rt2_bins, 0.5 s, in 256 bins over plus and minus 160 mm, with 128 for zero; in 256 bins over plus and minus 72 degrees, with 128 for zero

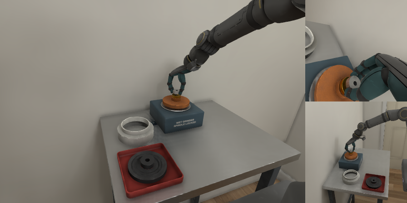R 591 -46 135, -2 0 -100, 90 44 -2, 23, tips 11 21 104, 18 55 105, 4 57 105. Base. Camera 25 270 374, 85 -33 -41, -35 -94 2

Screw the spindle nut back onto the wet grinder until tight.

0 129 128 128 128 128 37 231 129 127 128 128 128 128 128 128 128 128 128 128
